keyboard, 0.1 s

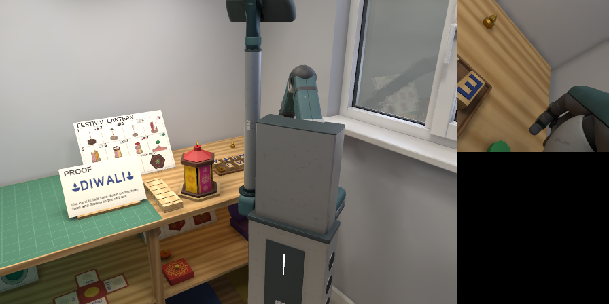R 265 656 1769, 19 98 9, -27 -4 96, 36, tips 15 12 124, 15 82 126, 6 44 74. Base. Camera 729, -1 37 93, 100 1 0

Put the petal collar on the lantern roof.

B 2 0 0.0
